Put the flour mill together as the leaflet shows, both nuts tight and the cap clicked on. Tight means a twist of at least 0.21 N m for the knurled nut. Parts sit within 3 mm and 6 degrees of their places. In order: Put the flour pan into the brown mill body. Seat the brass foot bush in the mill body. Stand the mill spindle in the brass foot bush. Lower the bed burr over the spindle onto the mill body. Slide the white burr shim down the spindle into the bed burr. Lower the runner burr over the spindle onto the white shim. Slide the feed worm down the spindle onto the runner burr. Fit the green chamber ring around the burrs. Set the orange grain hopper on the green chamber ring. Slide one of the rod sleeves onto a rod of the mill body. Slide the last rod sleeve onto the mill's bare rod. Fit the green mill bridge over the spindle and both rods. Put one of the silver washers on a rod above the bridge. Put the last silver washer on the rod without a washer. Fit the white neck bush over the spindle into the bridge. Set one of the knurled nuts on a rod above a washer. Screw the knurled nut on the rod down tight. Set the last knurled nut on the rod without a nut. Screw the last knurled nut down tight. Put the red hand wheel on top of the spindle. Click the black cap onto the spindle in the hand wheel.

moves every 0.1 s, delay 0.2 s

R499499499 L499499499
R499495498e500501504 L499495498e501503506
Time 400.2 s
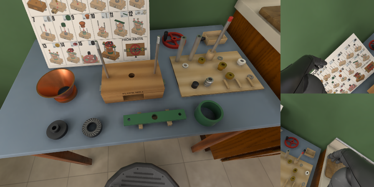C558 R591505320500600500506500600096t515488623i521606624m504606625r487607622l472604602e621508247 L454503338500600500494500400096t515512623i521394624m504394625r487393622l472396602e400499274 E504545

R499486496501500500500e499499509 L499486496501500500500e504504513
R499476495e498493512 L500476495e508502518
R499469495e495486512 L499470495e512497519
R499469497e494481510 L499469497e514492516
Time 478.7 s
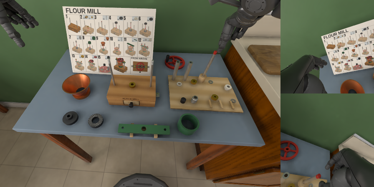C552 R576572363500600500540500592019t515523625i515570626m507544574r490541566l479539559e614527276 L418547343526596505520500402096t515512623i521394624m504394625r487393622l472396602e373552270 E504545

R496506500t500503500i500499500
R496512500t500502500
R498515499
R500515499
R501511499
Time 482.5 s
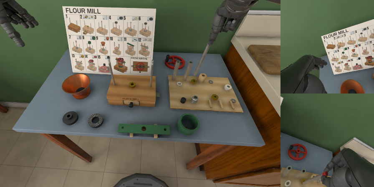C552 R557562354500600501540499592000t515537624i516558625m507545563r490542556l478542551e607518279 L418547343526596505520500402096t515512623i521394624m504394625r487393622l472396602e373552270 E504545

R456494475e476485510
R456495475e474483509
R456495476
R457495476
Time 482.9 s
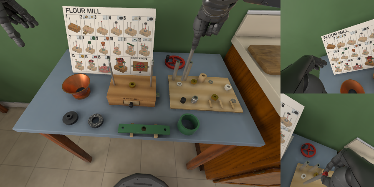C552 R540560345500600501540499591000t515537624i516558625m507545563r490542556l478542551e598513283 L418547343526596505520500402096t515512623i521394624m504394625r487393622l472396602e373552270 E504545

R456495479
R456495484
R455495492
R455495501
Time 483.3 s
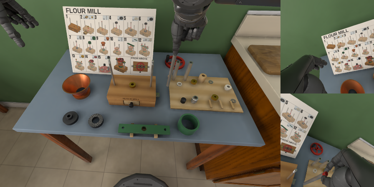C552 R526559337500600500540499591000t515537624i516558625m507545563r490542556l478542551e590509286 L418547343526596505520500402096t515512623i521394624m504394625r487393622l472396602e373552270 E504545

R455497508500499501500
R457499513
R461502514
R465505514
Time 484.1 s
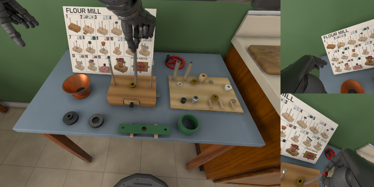C552 R494560343500600500540500592000t515537624i516558625m507545563r490542556l478542551e559510295 L418547343526596505520500402096t515512623i521394624m504394625r487393622l472396602e373552270 E504545

hold
hold
hold
R501499499
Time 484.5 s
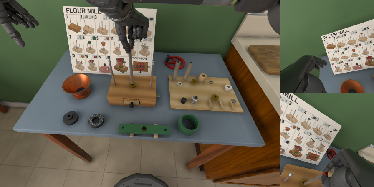C552 R491561344500600500540500592000t515537624i516558625m507545563r490542556l478542551e557511295 L418547343526596505520500402096t515512623i521394624m504394625r487393622l472396602e373552270 E504545

R501500499
R502501500
R502502501
R502503502
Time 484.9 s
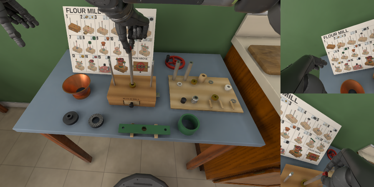C552 R491561344500600500540500592000t515537624i516558625m507545563r490542556l478542551e557511295 L418547343526596505520500402096t515512623i521394624m504394625r487393622l472396602e373552270 E504545

R502504501
R501504499
R501504498
R501504498501500500500
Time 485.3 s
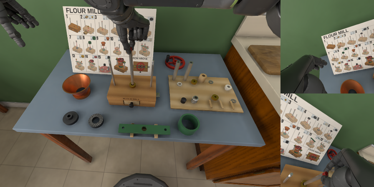C552 R492563345500600500540500592000t515537624i516558625m507545563r490542556l478542551e557512296 L418547343526596505520500402096t515512623i521394624m504394625r487393622l472396602e373552270 E504545

R501504498
R501504498
R501504497501500500500
R501504497
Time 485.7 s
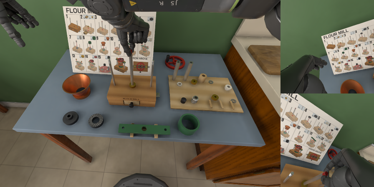C552 R492565344500600501540499592000t515537624i516558625m507545563r490542556l478542551e558512296 L418547343526596505520500402096t515512623i521394624m504394625r487393622l472396602e373552270 E504545

R501504497501500500500
R501504498
R501504498501500500500
R501504497502500500500
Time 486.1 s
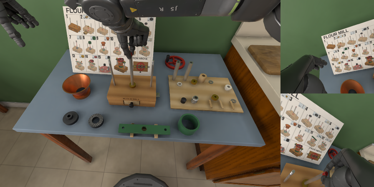C552 R492567344500600501540499592000t515537624i516558625m507545563r490542556l478542551e558513296 L418547343526596505520500402096t515512623i521394624m504394625r487393622l472396602e373552270 E504545

R501503497
hold
hold
hold
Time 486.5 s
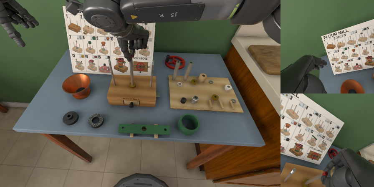C552 R492569343500600503540497592000t515537624i516558625m507545563r490542556l478542551e558513297 L418547343526596505520500402096t515512623i521394624m504394625r487393622l472396602e373552270 E504545

Lm500501500
Li498500500m500515500r500508501l500501501
Li496500500m500547485r500538496l502520507
Li495500500m501554465r502562471l505552498
Lm502540454r502552450l507562471
Li498500500m502516466r503524452l505539452
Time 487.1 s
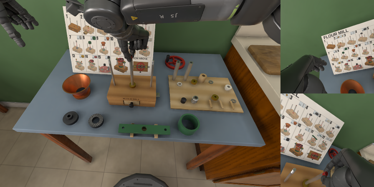C552 R492569343500600503540497592000t515537624i516558625m507545563r490542556l478542551e558513297 L418547343526596505520500402085t515512623i518395624m504429617r487421621l473410608e373552270 E504545

Ll502512463
Lm501501495l500499484
Lr500500498l501500497
R501499499t502510497i502490497 L503502497500501500500t500495501i500505501m500500499l500499498
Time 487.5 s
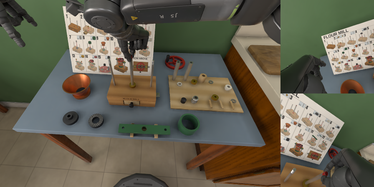C552 R492569343500600503540497592000t515537624i516558625m507545563r490542556l478542551e558513297 L418547343526596505520500402072t515512623i515395624m506456576r490460567l479462563e373552270 E504545

Rt500499500i500499500 L506508494500503499500t500489502i500511502
Ri500501500 L512518488500506497500t500488501i500508501
Rt500499500i500501500 L518529482500509495500t500495500i500506500
R501495499t500499500i500502500 L524539476499511494500t500497500i500505500
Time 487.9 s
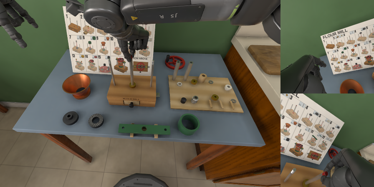C552 R492569343500600503540497592002t515535624i516559626m507545563r490542556l478542551e558514297 L419549342527596504517500402060t515504625i515403625m506456574r490460566l478461560e372553267 E504545

R501487499t500498500i500502500 L528544473499513493500t500497500
R505481499500500501500t500492500i499508500m500498503r500500503l500499503 L530546472499514492500t500486501i500512501m500500498r500500498l501500498
R512480499i499506500m500498505r500499504 L530547472499514492500t500499500i500502500m500501500r500500499l501500500
R527486500501499503500m499499508r500498507l501498506 L530548472499514492500i500497500m500500501
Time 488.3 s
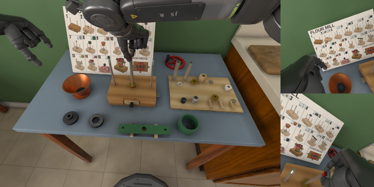C552 R492567344500600503540497592005t515533624i516561626m507545563r490542556l478542551e558512296 L428564334534594499503498400051t515498625i515409626m506456574r490460566l478461560e367556255 E504545

R544496502501499504500l501499503e546498493 L530548472499515492500t500505499m500500501r500500501
R559504504501498506500m500500504r500500504l500500503e561504490 L530548473500515492500
R565508504501498506500m500500502r500500502l500500502 L530548473500515492500
R566508504502498506500m500500502r500500502 L530548472499514493500
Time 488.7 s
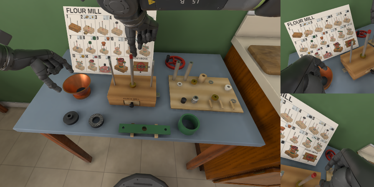C552 R503563344496600504539498592014t515527624i515567626m506543571r490540563l478540556e574511294 L440582324543590491484497401050t515497625i515409626m506456574r490460566l479461560e365553245 E504545

R565508503502498506500 L529546473499514493500
R565508503502498506500m500501502r500500501l501500501 L525543477499512494500
R565509503501498506500 L518539483500508495500
R565508504502498506500 L511532489500505497500
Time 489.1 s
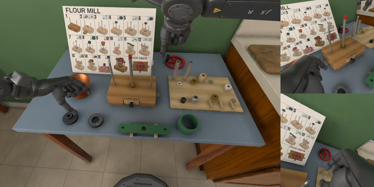C552 R526566346488599506536499593014t515526624i515567626m506543573r490540565l478540558e598517286 L450600313548586481466499406050t515497624i515408626m506456574r490460566l479461560e364555243 E504545

R563508504502498506500l500499501e549522463 L505523494
R559508503502498505500 L502515498
R551506502501498505500
R540505501501498504500 L500502499
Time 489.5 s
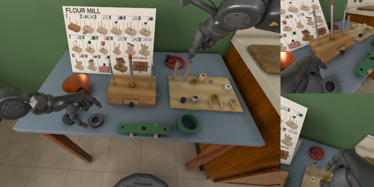C552 R546569348481598508534499594014t515526624i515567626m506544574r490540566l479540559e613524276 L454611309550584478460500408050t515497624i515408626m506456574r490460566l479461560e364558244 E504545

R528503501
R516501501
R507500500
hold
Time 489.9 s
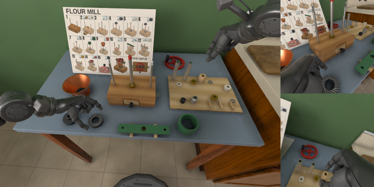C552 R563572349476597508532500595014t515526624i515567626m506544574r490540566l478539560e624532266 L454613310550584478460500408050t515497624i515408626m506456574r490460566l479461560e364559245 E504545

hold
R500499499500500501500
hold
Rt500499500i500502500
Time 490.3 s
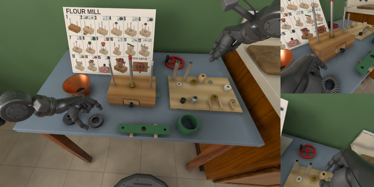C552 R564572349476597508532500595014t515526624i515567626m506544574r490540566l478539560e624532265 L454613310550584478460500408050t515497624i515408626m506456574r490460566l479461560e364559245 E504545

R501499500t499491502i499511502
Rt499477502i499525501
Rt500470500i500531499
R500499499t501472496i501525496
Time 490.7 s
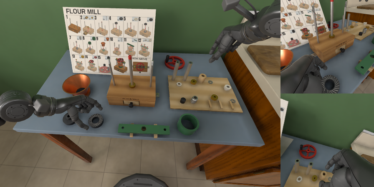C552 R564572349475596508532500595031t514516626i514580628m506544574r490540566l478539560e624532265 L454613310550584478460500408050t515497624i515408626m506456574r490460566l479461560e364559245 E504545

Ri501514497
Rt500491498
hold
hold
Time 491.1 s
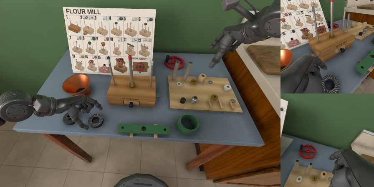C552 R564572349475596508532500595071t515489623i515606624m506544574r490540566l478539560e624532265 L454613310550584478460500408050t515497624i515408626m506456574r490460566l479461560e364559245 E504545

hold
L500505500t500497500i500503499
L500511500
L500515500i500499500
L500513500i500501500
